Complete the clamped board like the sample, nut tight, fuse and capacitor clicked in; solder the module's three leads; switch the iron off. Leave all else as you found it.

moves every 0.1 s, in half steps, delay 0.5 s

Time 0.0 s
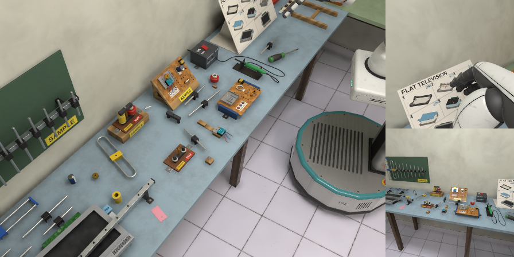C552 R602740630424565507495484599136t521485675i530648677m506649678r482650673l460647646e737656559

hold
Ri499500500m500497500
Ri497500500m500473498r500485502l500497502
Ri494500500m501438479r501441491l502469509
Ri493500499m502424446r502417458l509424494
Rm503446440r503431425l510414454
Rm502478458r502469435l506446436
Rl501487452
Rm500498491r501500492l499502479
Ri500501500m500500493r501500497l501502491
R490494497498498501500t500506501i500496500m500500495
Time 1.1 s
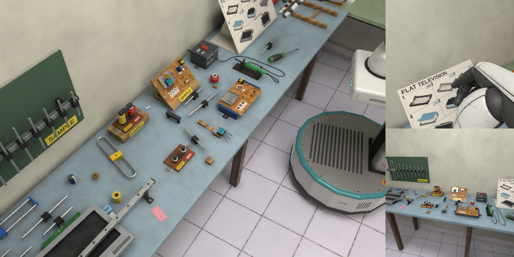C552 R602740630424565507495484599110t521484675i524647677m507584653r483588660l464608655e737656559

R472484493495494504500t500511501i500490500
R449472486492488506500t500513501i500488500
R425462477487482510500t500513500i500489499
R406458466483476511500t500512500i500488500
R398454455479472509500t500512500i500488500
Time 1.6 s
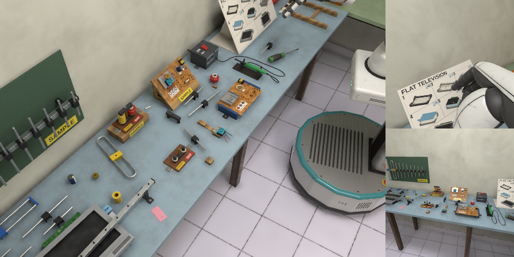C552 R602740630424565507495484599097t521484675i522643678m509562607r486557595l469555587e737656559

R406462443478472504500t500513500i500487499
R421474432478472501500t500512500i500488493
R433484425478472497500t500510499i500488486
R445492418478472491500t500509494i501488481
R457502410479474486500t500510486i502489486
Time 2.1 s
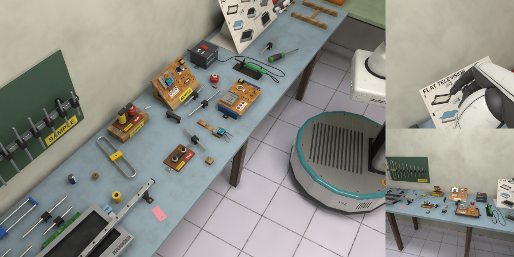C552 R585732624421560491483493598069t522503677i522626678m509562606r486557594l470556584e730654562

R467512404478474481500t501508483i501497493
R477522394476472475500t500503491i501498499
R489530393479474469500t501505491i500498500
R500536397481476465500
R511538409483480461500
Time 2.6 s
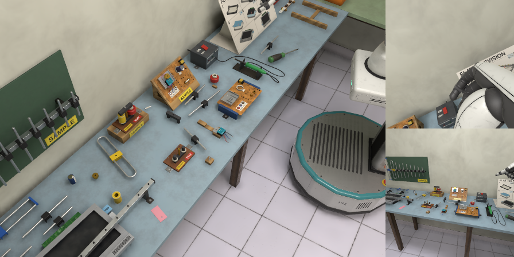C552 R564728604429557459458513590040t522521675i522604663m509562606r486557594l470556584e717653567

R519540420487486457500t501503499
R525538431492490456500
R531538441496494455500t500503500
R534536452502498453500
R535530463508502454500
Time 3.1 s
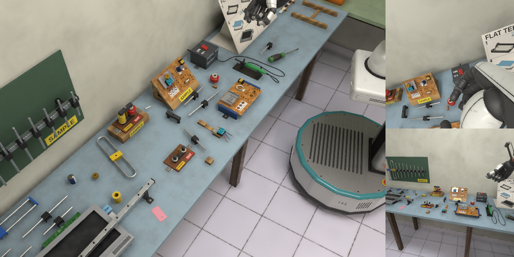C552 R560735576456561434447542574026t523532656i524597657m509562605r486557594l470556584e705654570

R534526472509508456500
R534522479513512458500
R534516485519516458500
R530510490524520462500
R525506493526524465500
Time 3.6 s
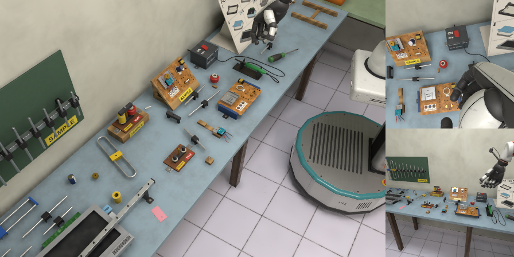C552 R569746558487568428465565568022t524536655i524597657m509562605r486557594l470556584e693656570

R522502493527526469500
R520498493529528473500
R517494492530530477500
R514490492531532481500
R512488489535534486500
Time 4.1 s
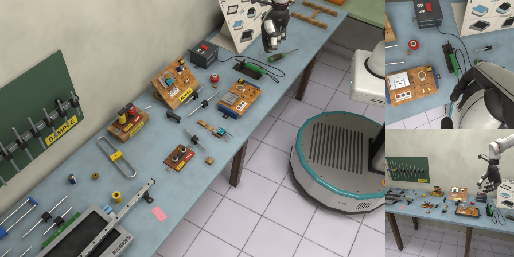C552 R578752553505579439501561580022t524536655i524597657m509562605r486557594l470556584e681661567

R509488486534536489500
R507486482534536495500
R506486478532536499500
R505486474531538501500
R505490474530534503500
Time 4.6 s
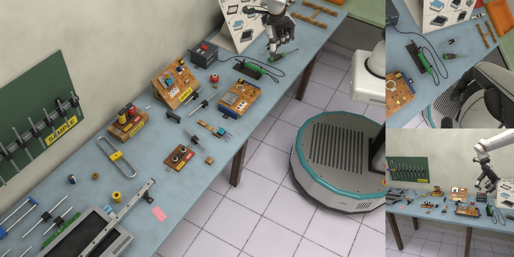C552 R582752552509592461537533587022t524536655i524597657m509562605r486557594l470556584e670667561

R503492478524526505500
R504494485514516505500
R504496495504508502500
R503498500500502500500
hold
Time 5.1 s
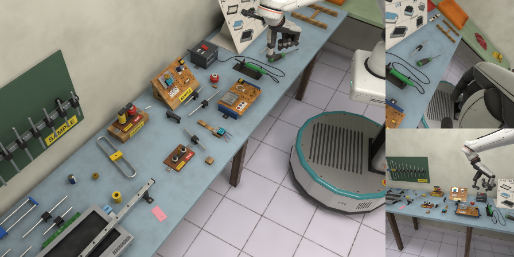C552 R583749548503599488567506574022t524536655i524597657m509562605r486557594l470556584e662673553

hold
hold
hold
R505496504
hold
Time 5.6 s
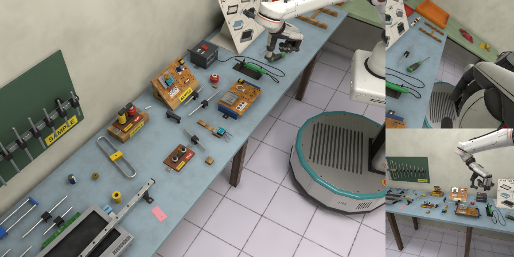C552 R583748545500600500577500564022t524536655i524597657m509562605r486557594l470556584e660676550

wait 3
B501503500
B503508500
B506514500
B509520500
B511526500
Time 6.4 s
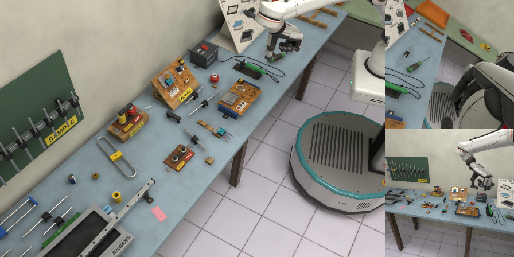C552 R583748545500600500577500564022t524536655i524597657m509562605r486557594l470556584e660676550

B513531500
R503498500 B514536500
B516541500
B519545500
B521550500
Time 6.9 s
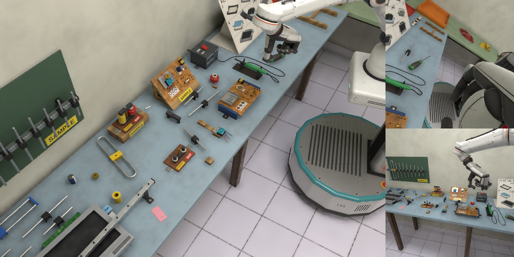C552 R579748541500600500577500564022t524536655i524597657m509562605r486557594l470556584e656676545

B522554500
B523557500
B524559500
B525562500
B526564501
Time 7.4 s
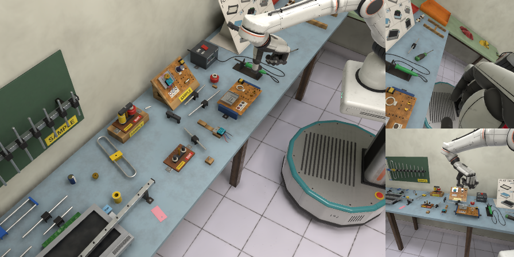C552 R565748524500600500577500564022t524536655i524597657m509562605r486557594l470556584e642676528

B527566501
B528567500
B528567500
B528567500
B527567500
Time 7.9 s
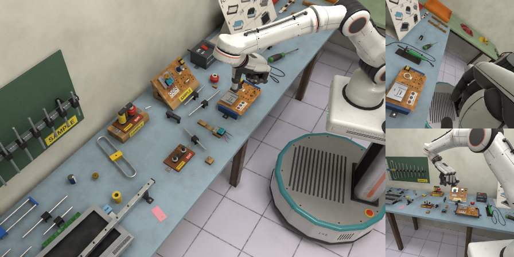C552 R543748498500600500577500564022t524536655i524597657m509562605r486557594l470556584e620676502

B527567500
B526565500
B526562500
B525560500
B523557500
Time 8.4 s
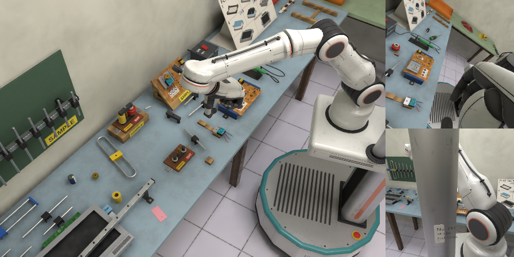C552 R517748468500600500576500564022t524536655i524597657m509562605r486557594l470556584e594676472

B521553500
B520549500
B519546500
B517541500
B515536500
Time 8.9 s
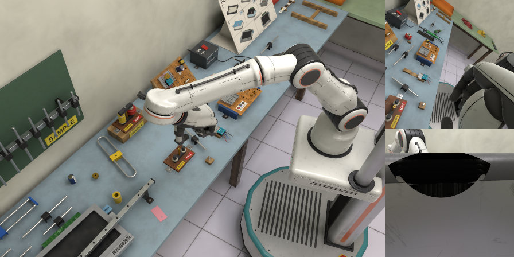C552 R493748439500600500576500564022t524536655i524597657m509562605r486557594l470556584e569676443

B513531500
B511526500
B508520501
B506514501
B503509500
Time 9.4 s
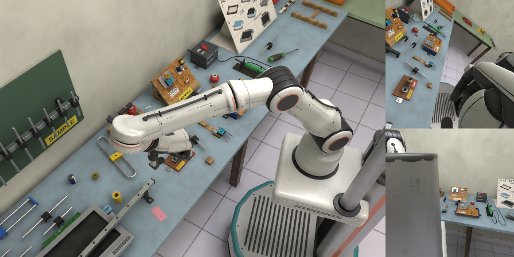C552 R474748417500600500576500564022t524536655i524597657m509562605r486557594l470556584e551676422

hold
hold
hold
hold
hold
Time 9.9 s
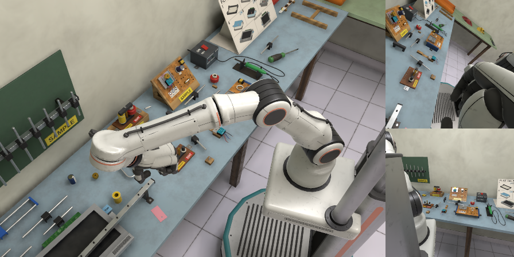C552 R465748406500600500576500565022t524536655i524597657m509562605r486557594l470556584e542676411

R503500500
R504508502e500512500
R504520502e500524500
R501530502e500534500
R501538502e499538498
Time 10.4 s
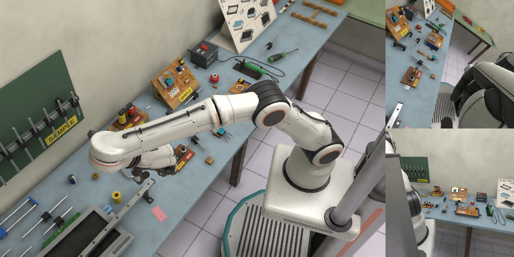C552 R465748406500600500576500565022t524536655i524597657m509562605r486557594l470556584e541676410

R504548502e499542498
R504550502e500542500
R503542500e500542500
R503540500e500542500
R503538500e500542500
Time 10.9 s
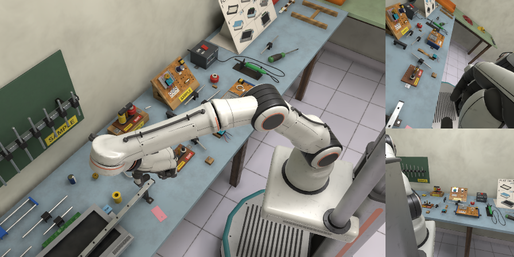C552 R464752405500600500576500565022t524536655i524597657m509562605r486557594l470556584e541680410

R504538502e500542500
R502538503e500542500
R501540502e500542500
R503538500e499542498
R503538500e500542500
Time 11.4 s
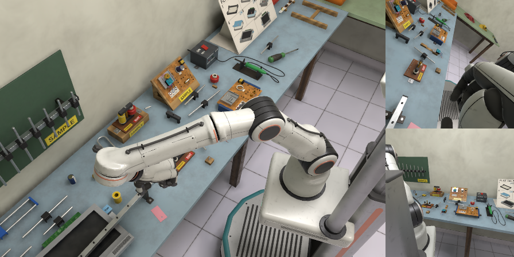C552 R465765405500600500576500565022t524536655i524597657m509562605r486557594l470556584e541692410

R503538500e500542500
R501540502e500542500
R502540503e500542500
R504540502e500542500
R503538500e500542500
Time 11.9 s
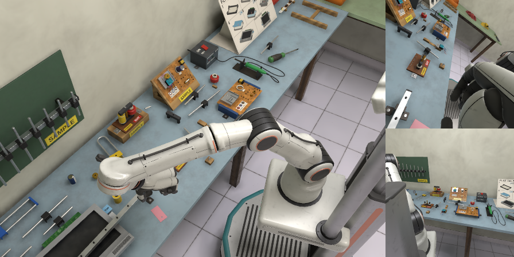C552 R465776405500600500576500565022t524536655i524597657m509562605r486557594l470556584e541703410

R503538500e499542498
R501540502e499542498
R501536502e500540500
R503530500e500540500
R503520500e500534500
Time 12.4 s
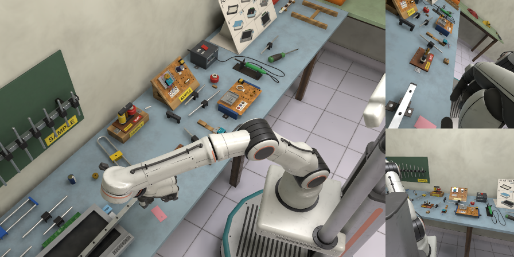C552 R465788406500600500576500565022t524536655i524597657m509562605r486557594l470556584e541715410

R503510500e500520500
hold
hold
hold
hold
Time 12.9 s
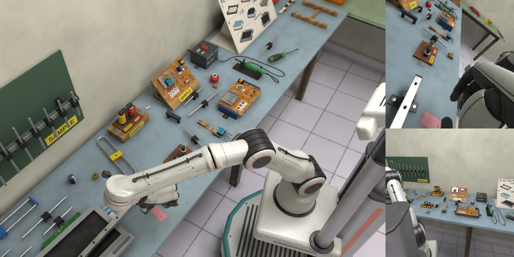C552 R465798406500600500576500565022t524536655i524597657m509562605r486557594l470556584e541726410

R499498498
R490498483
R481500469
R486502475
hold
hold
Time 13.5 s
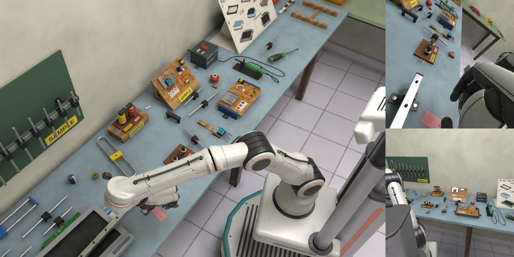C552 R465800405500600500576500565022t524536655i524597657m509562605r486557594l470556584e541728410

hold
R507522502500502500500
R514548505
R516562505500502500500
R516558505498504501500
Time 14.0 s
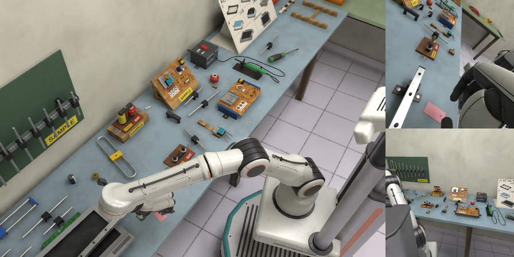C552 R461800401500600500576500565022t524536655i524597657m509562605r486557594l470556584e538732407

R511552504
R505540504
R504520502
R503504500
hold
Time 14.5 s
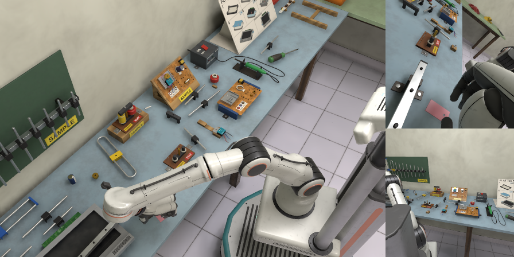C552 R463809401500600500577499564022t524536655i524597657m509562605r486557594l470556584e538732408

hold
R503502500
R503504500
hold
Ri500501501
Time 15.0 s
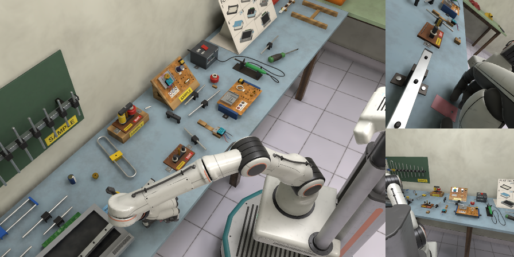C552 R465818402500600500578500563022t524536655i524597656m509562605r486557594l470556584e538732408

hold
hold
Rt501505500i500496501
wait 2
R501504502t500502500i500496501
Ri500496501
Rt500501500i500496501
Rt500502500i501495501
Rt500503500
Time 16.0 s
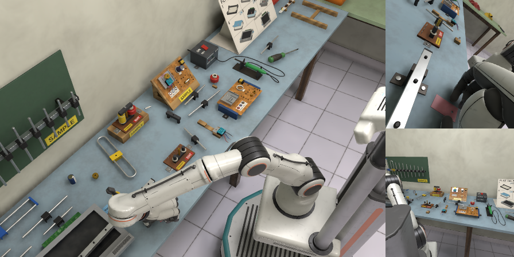C552 R465818402500600500578500562017t524540655i524595656m509562605r486557594l470556584e538732408

Rt500503500i500495501
Rt500500499i500499499
Rt500503498i500496498m500500497r500501497l500500498
Rt501506497i501494497m500499495r500500496l501500496
Rm500500495r500500496l501501496
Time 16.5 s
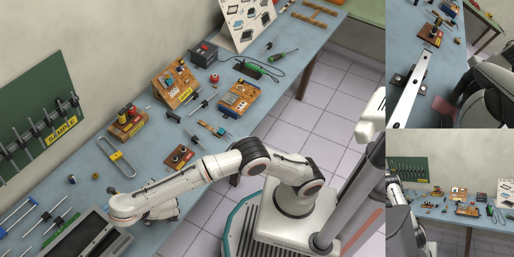C552 R465818402500600500578500562012t524543655i525591656m509562605r486557594l470556584e538732408

Rm500500495r500500496l501501496
Rm500500496r500500496l501501496
Rm500500496r499500496
Rm500500496r499501496l500501497
R500496500m500500496r500501496l500501497
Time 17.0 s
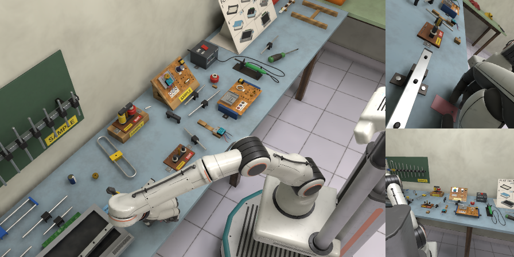C552 R465818402500600500578500562012t524543654i525590655m509561601r486557590l470556582e538732408

R500488500m500500496r500501496l500501497
R503476500m500501496r500501497l500501497
R504466499
R505458496i501494498m500502498r499502498
R506452495
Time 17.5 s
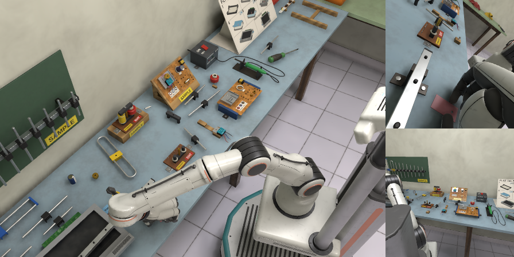C552 R465818402500600500578500562012t524543654i525590656m509562595r486557584l470558576e538732408

R510446503500494500500
R513446520500482500500r500502499
R517454542500470500500
R521466562500458500500
R524474572502452499500
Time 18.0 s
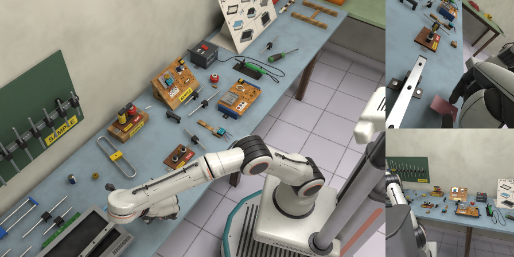C552 R465810401500600500578500563013t525543655i525590656m509563590r486559580l469559573e539730408

R524478572503450500500
R524478572501448502500
R524476572500450500500
R525474574502450499500
R524476572503448500500
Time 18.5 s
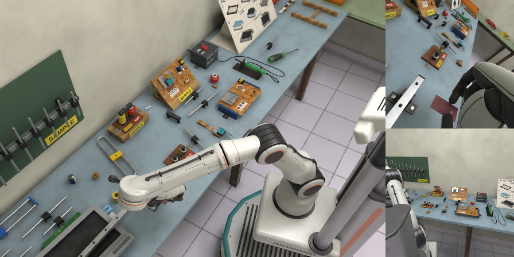C552 R469799411500600499559501581013t525543655i525590656m509564589r486561579l469559573e550721412

R524478572501448502500
R524476575501450502500
R524476575501450502500
R523476573501450502500
R524476572500450503500
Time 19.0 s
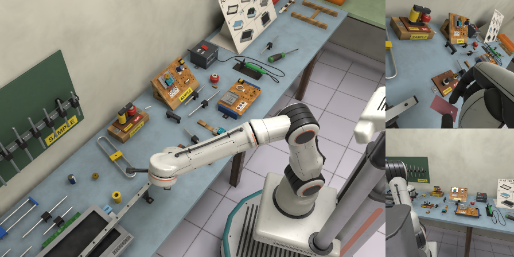C552 R475793430501600499514501599013t525543655i525590656m509564589r486561579l469559573e571710421

R524476572500450503500
R523476570500450503500
R519478566500454503500
R517482555502462503500
R512486539502474503500
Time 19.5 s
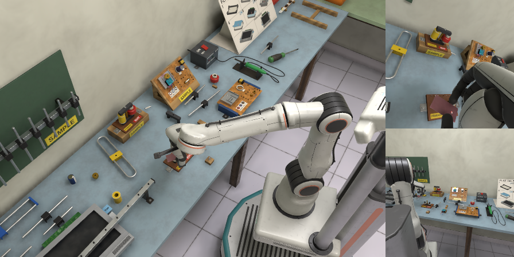C552 R481787450502600499466502594013t525543655i525590656m509564589r486561579l469559573e596705427

R507492522501486502500
R503496510
hold
hold
R500500500501500502500
